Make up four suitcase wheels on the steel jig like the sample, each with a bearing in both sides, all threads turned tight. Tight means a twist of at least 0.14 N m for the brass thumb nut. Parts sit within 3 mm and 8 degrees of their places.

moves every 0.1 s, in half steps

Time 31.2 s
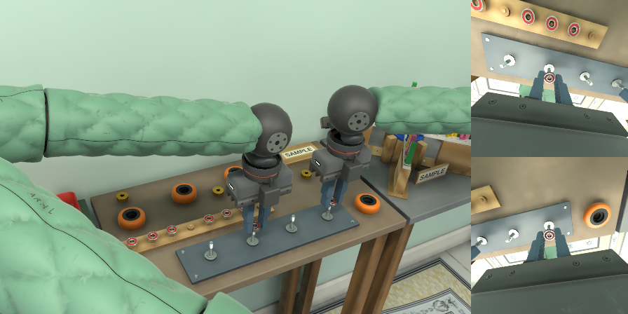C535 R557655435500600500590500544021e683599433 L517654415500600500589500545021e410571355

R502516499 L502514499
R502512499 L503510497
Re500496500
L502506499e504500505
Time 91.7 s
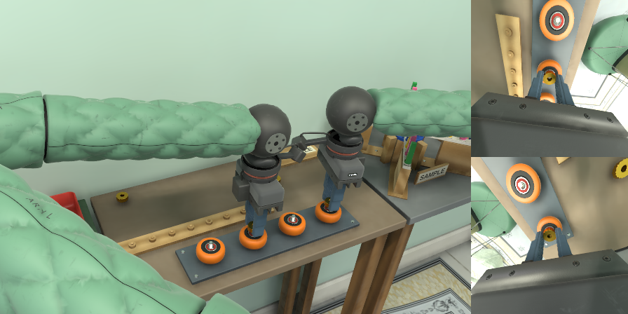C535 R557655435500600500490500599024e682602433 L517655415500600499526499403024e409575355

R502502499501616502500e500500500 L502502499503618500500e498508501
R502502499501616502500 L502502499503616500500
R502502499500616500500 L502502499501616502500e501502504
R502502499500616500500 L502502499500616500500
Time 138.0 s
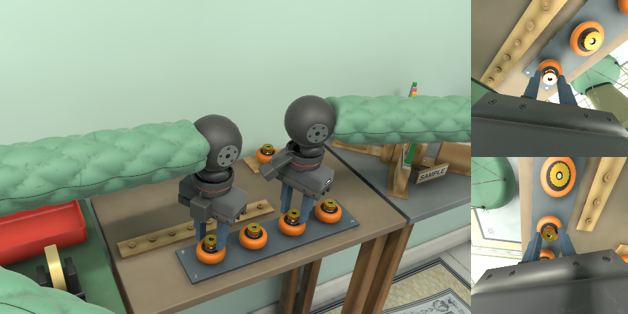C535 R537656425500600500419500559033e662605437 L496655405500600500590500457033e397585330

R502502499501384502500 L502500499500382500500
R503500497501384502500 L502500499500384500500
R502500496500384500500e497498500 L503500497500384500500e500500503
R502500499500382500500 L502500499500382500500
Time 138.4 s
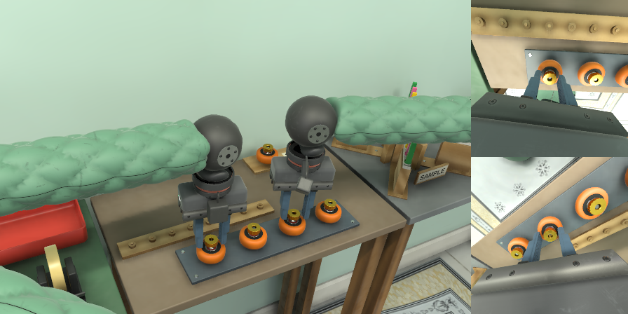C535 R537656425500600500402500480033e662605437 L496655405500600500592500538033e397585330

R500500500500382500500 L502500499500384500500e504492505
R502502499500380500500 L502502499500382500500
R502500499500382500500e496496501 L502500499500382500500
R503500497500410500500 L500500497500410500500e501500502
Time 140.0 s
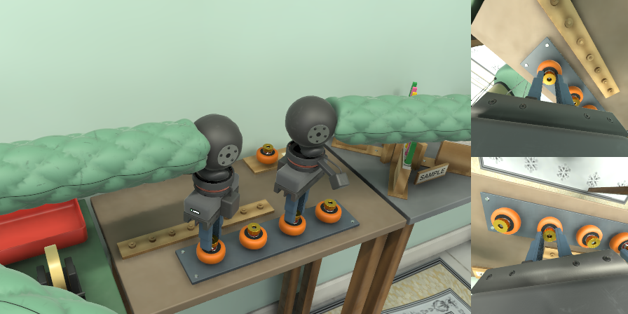C535 R537656425500600500430500428024e662604437 L496655405500600500555500583024e397584330

R502500499500618500500 L502500499500618500500e501496502
R502500499501620502500 L502502499500620500500
R502500499500620500500 L502502499500620500500
R502500499500616500500e497502503 L502502499500616500500e498504501
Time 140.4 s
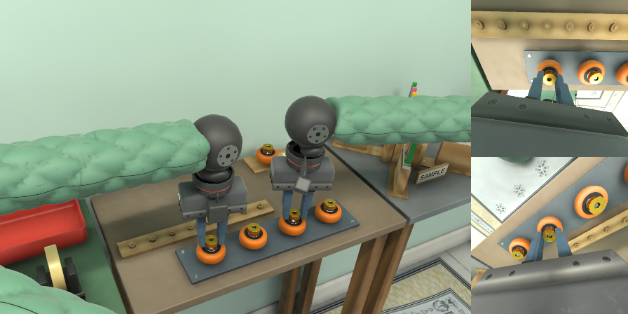C535 R537656425500600500400500504024e662605437 L496655405500600500599500515024e397585330

R502500499500616500500 L502502499500616500500
R502500499501616502500 L500502497501616502500e503498503
R502500499501618502500 L500502497501618502500
R502500499500620500500e497502500 L500502497501620502500
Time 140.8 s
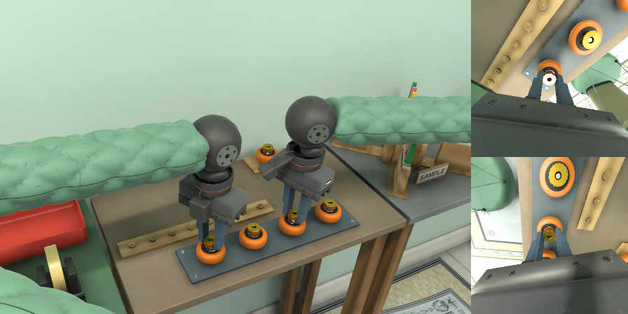C535 R537656425500600500435500576024e662606437 L496655405501600500578500437024e397585330

R500500500500618500500 L502502499500618503500
R501500502502620499500e496496501 L502502499500618503500
R503502500502618499500 L500502500501618502500e501508502
R503502500500616500500 L499502498500618500500
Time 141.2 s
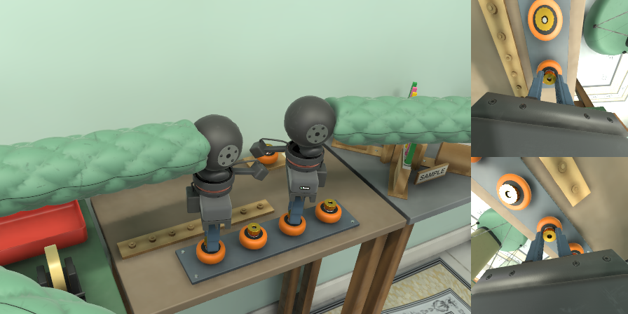C535 R537656425500600499513500599024e662606437 L496655405501600500506500400024e397586330

R502500499503616500500 L500502500500618500500
R503500500503618500500e498502501 L502502499501616502500e500502503
R503500500502618499500 L502502499501616502500
R503500500500618500500 L502502499501618502500e498498501
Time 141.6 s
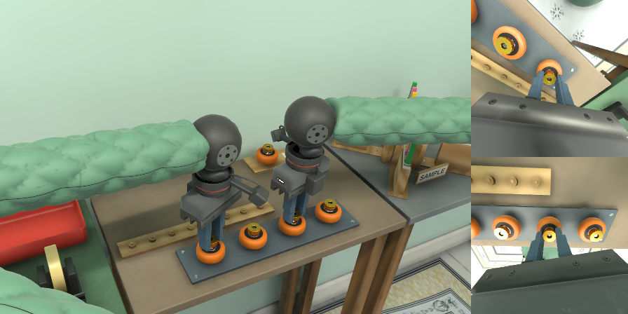C535 R537656425500600500575500566024e662606437 L496655405501600500439500421024e397586330

R503500500500618500500 L502502499500620500500
R503500500502620499500e500498503 L502502499500620500500e498498501
R503500500502620499500 L502502499500618500500
R503500497502616499500 L502502499501616502500
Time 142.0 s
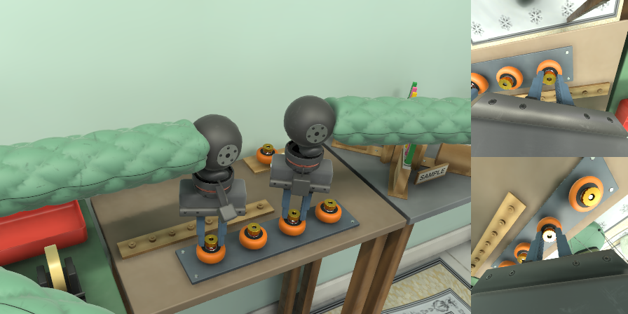C535 R537656425500600499597500478024e662607437 L496655405500600499400500504024e397586330

R503500497500616500500e500502500 L502502499500616500500e498500501
R503500497500598500500 L502502499500598500500
R502500499500554500500 L502502499500554500500
hold
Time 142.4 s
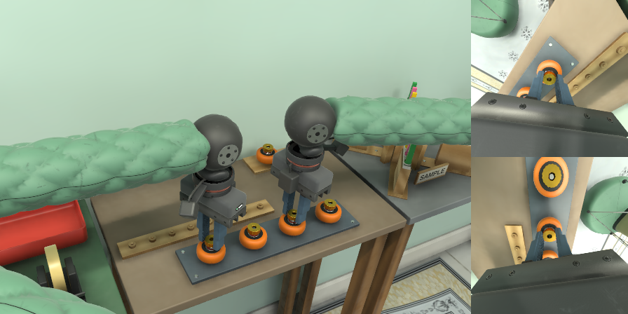C535 R537656425500600499565500424024e662607437 L496656405500600499422501562024e397586330

hold
R502500499501500502510 L502502499501500502510
R502500499501500502509 L502502499501500502509
hold
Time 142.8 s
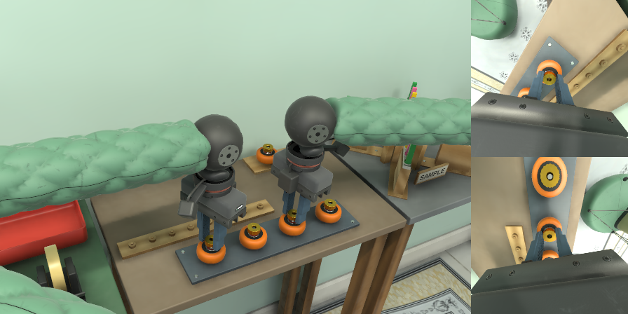C535 R537656425500600500564500424033e662607437 L496656405500600499423500563032e397586331

hold
R503502497500494500500 L502500499500494500500
R503502497500458500500 L502500499500458500500
R502500499502416499500 L502500499500414500500e501496502
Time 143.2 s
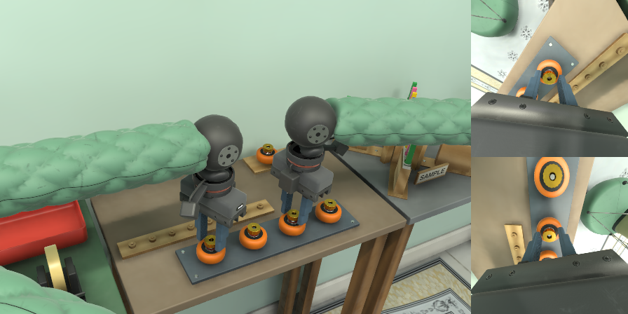C535 R537656425500600500572500431033e662607437 L496656405500600499416500555033e397587331

R502500499502390499500 L502500499500388500500
R502500499500384500500 L502498499501384502500
R502502499500384500500e498496504 L502500499501384502500e497498500
R502500499500382500500 L503500497500384500500
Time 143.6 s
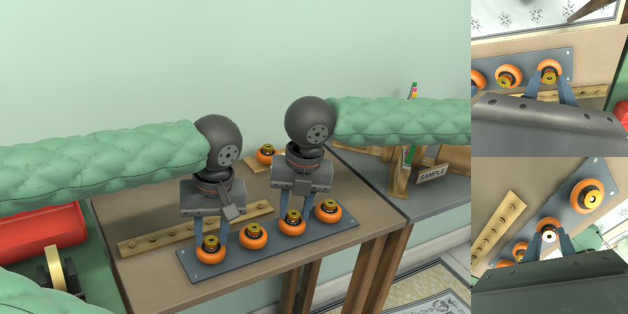C535 R537656425500600500600500503033e662607437 L496656405500600500402500479033e397586330

R503500497500380500500 L503500497500380500500e501494502
R502500499500384500500 L502500499500384500500
R502500499500380500500e497498500 L502500499501380502500
R502500499500382500500 L500502497500384500500
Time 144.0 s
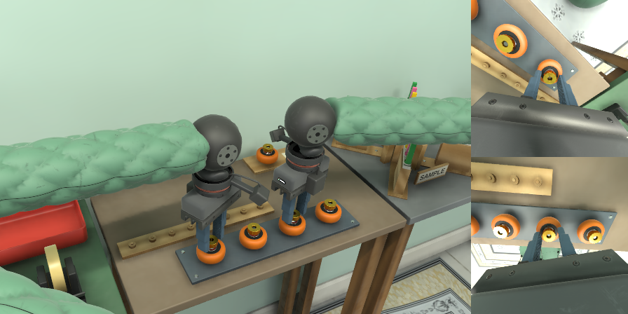C535 R537656425500600500565500576033e662606437 L496656405500600500450500413033e397585330

R502502499500382500500 L502500499500382500500
R503506497500384500500 L502504499500382500500
R502498499500382500500e498492501 L503500500500382500500
R502498499500384500500 L503500497500384500500e504496502
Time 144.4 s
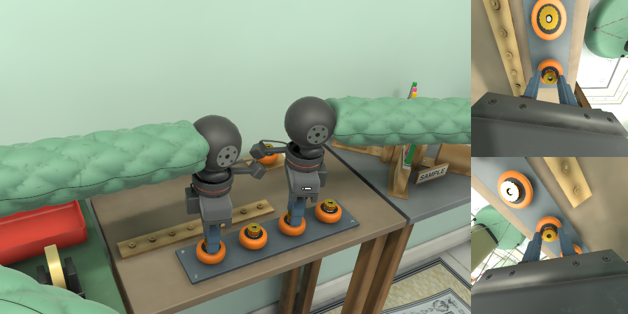C535 R537656425500600500497500600033e662606437 L496656405500600500521500402033e397586330

R502500499500382500500 L500500497500382500500
R502498499501380502500 L502496499500382500500
R502502499501382502500 L502502499500382500500e500500503
R502502499500384500500 L502500499500384500500
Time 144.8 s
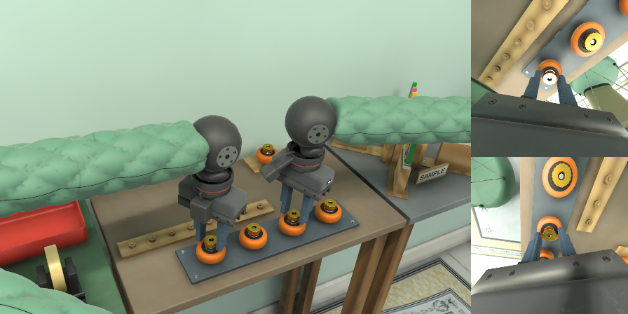C535 R537656425500600500418500557033e662605437 L496656405500600500591500459033e397585330

R502500499500384500500 L502500499500384500500e504494505
R502502499500382500500e496496501 L502502499500382500500
R502500499500384500500 L502500499500382500500e504494505
R503500497500382500500 L502500499500382500500
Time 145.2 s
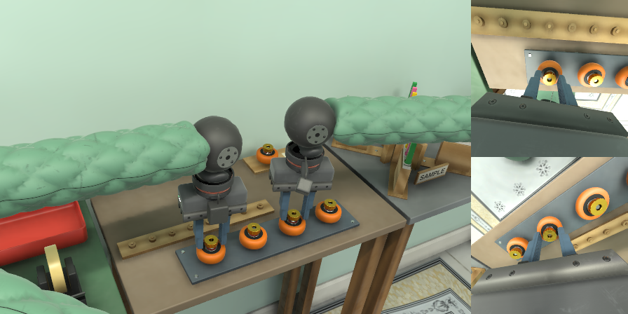C535 R537656425500600500402500479033e662605437 L496656405500600500592500539033e397586330

R503496497501380502500 L502496499500380500500
R503506497500382500500 L502506496500382500500e504500505
R500500500500382500500 L502500499500382500500
R502500499500416500500 L502498499500416500500
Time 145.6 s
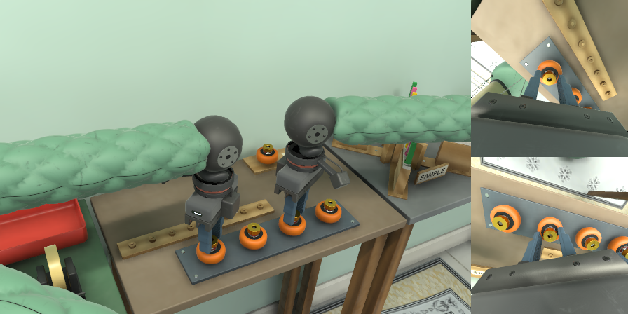C535 R537656425500600500442500418033e662605437 L496656405500600500542500591033e397584330

R502500499501462502500 L502500499500462500500
hold
R502500499500500500500
R503500497500500500477 L503500497500500500477
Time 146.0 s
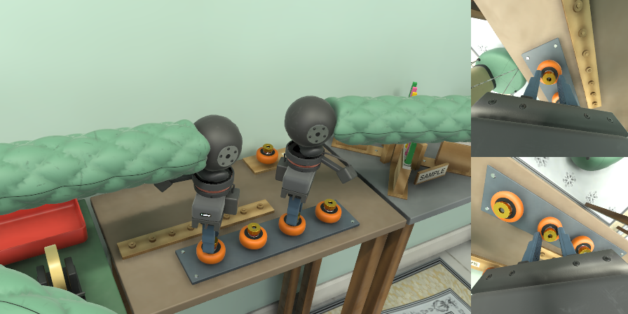C535 R537656425500600500466500406033e662605437 L496656405500600500516500599033e397584330

hold
L502500499
hold
R502502499500502500500 L502500499500502500500
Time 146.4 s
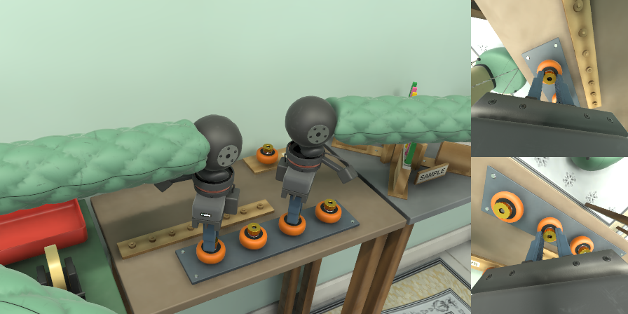C535 R537656425500600500466500406024e662605437 L496656405500600500516500599024e397584330

R502502499500534500500 L502500499500534500500
R502502499500578500500e497500500 L502500499501578502500e498500501
R502502499500606500500 L502502499501606502500
R500502500500618500500 L502500499501618502500e498496501
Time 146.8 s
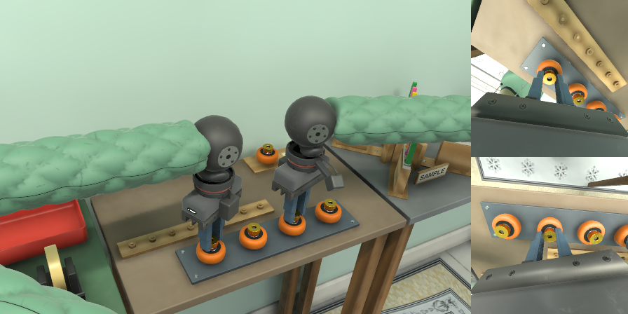C535 R537656425500600500422500437024e662605437 L496656405500600500565500576024e397585330

R500502500500618500500 L502500499500616500500
R502502499501620502500e497502500 L502500499500620500500
R502502499503616500500 L500502500500616500500
R502502499500616500500 L502502499501618502500e503498503
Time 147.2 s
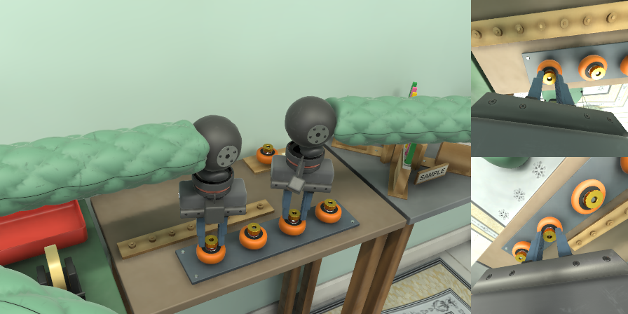C535 R537656425500600500401500516024e662605437 L496656405501600500600499503024e397585330

R502502499500618500500e496500501 L502502499501618502500
R502502499500618500500 L502500499501618502500e504498505
R502502499500616500500 L500500500500616500500
R503502500500618500500 L500502500500618500500
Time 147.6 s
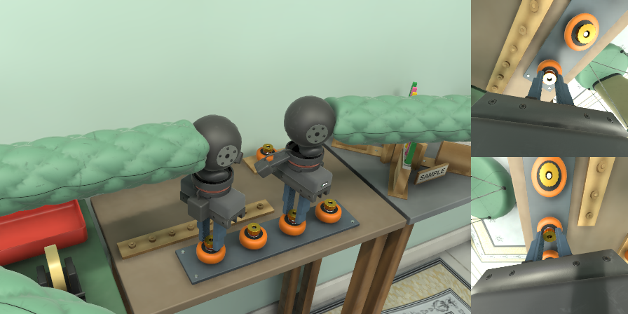C535 R537656425500600500445500583024e662604437 L496656405501600499569499428024e397585330

R503502500501618502500 L502502499501616502500e501502504
R503502500502618499500 L502502499501618502500
R502502499502620499500 L502502499501620502500e501498504
R502502499502620499500 L500502500502620499500
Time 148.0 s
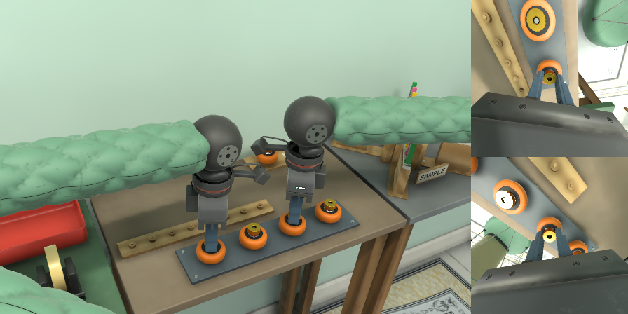C535 R537656425501600500524500597024e662606437 L496656405500600499494499400024e397586330

R503502500503618500500 L502502499503618500500e500500500
R503502500501618502500 L502502499503618500500
R503502500501618502500e497502500 L502500499501618502500
R503502500500616500500 L502502499500616500500e501500502
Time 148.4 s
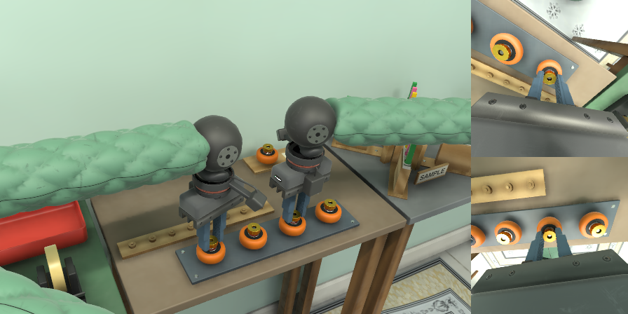C535 R537656425500600500588500547024e662607437 L496656405500600500422500437024e397586330

R503502500502618499500 L502502499500618500500
R503502500502618499500 L502502499500618500500
R503502500502616499500e497502500 L502502499500616500500e500502503
R503502497500616500500 L502502499500616500500
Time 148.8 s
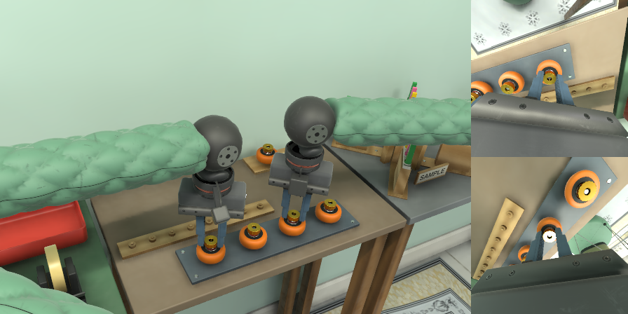C535 R537656425500600500594500466024e662607437 L496656405500600499401500516024e397586330

R503502497500616500500 L502502499500616500500e498498501
R503502497500592500500 L502502499500592500500
R502502499500550500500 L502500499500550500500
hold
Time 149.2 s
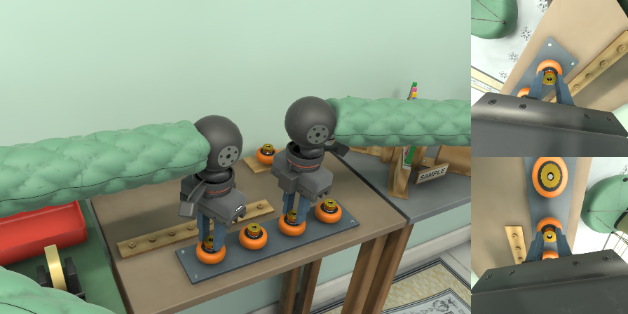C535 R537656425500600499564500423024e662608437 L496656405500600499423500563024e397586331

hold
hold
R502502499502500499510 L502500499500500500510
R502502499502500499509 L502502499500500500509
hold
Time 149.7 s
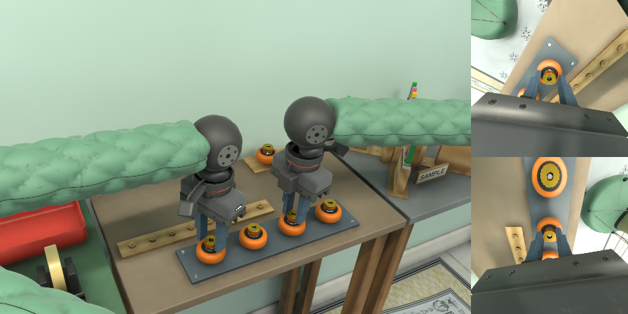C535 R537656425500600500564500423033e661608437 L496656405500600499423501563034e397586330

hold
R503500497500474500500 L502500499501474502500
R503500497500430500500e499494498 L502500499501430502500e501496502
R502500499500396500500 L502500499500396500500
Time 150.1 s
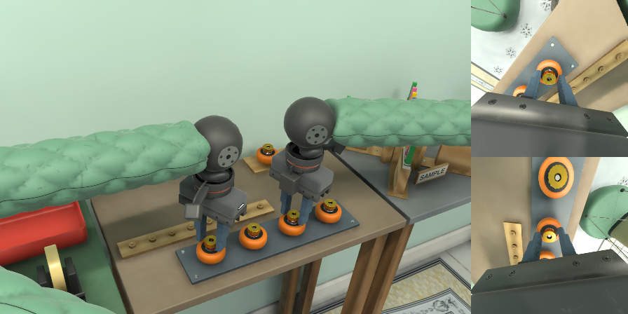C535 R537656425501600500579499438033e662608437 L496656405500600500411500546033e397586331

R502500499500384500500 L502498499500384500500
R502500499500382500500e497498500 L502500499500382500500e501496502
R502500499500382500500 L503500497501382502500
R502500499500382500500 L503500497501382502500
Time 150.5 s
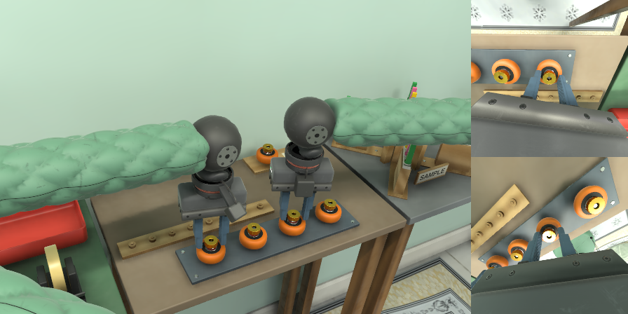C535 R537656425500600500599500517033e662607437 L496656405500600500406500465033e397586330

R502500499500382500500e498498504 L503502497500384500500e497500500
R502500499500382500500 L500500500500382500500
R502500499500384500500 L502498499500382500500e501496502
R503502497500384500500 L502502499500382500500
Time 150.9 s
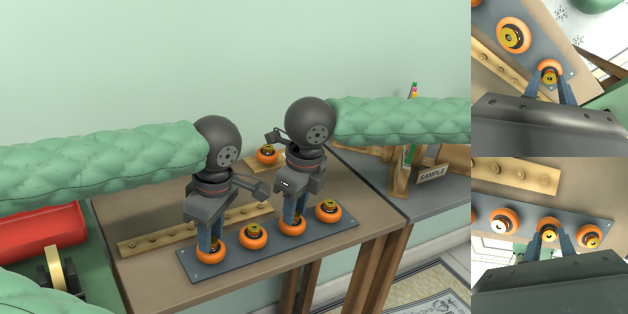C535 R537656425500600500555500584033e662606437 L496656405500600500462500407033e397586330

R502500499500382500500e497496500 L502500499500382500500e501496502
R502500499500384500500 L502502499500384500500
R502500499500380500500 L503500497500382500500
R502502499500384500500e497498497 L503502497500384500500e504498505
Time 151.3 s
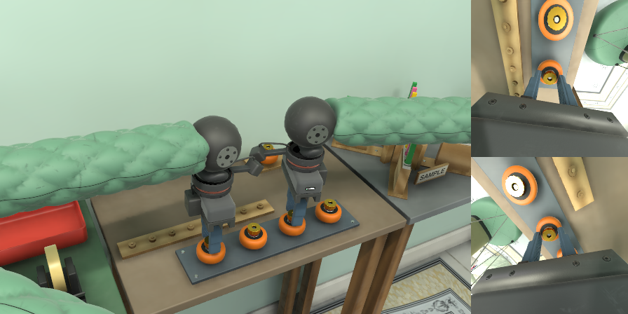C535 R537656425500600500475500597033e662606437 L496656405501600500542500409033e397586330

R502500499500380500500 L502500499500380500500
R502500499500382500500 L502498499500382500500
R502502499500384500500 L500500497500384500500e501496502
R502502499500384500500 L502502499500384500500
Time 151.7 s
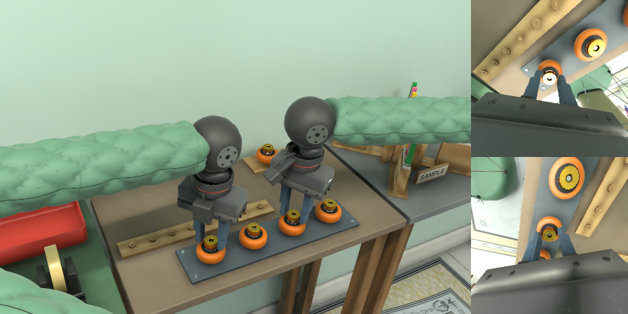C535 R537656425500600500412500547033e662606437 L496656405500600500596500470033e397585330

R503500497501382502500e497496500 L502500499500382500500
R503500497501382502500 L502500499500382500500
R502500499500382500500 L502500499500382500500e504496505
R502500499500380500500 L502500499500380500500
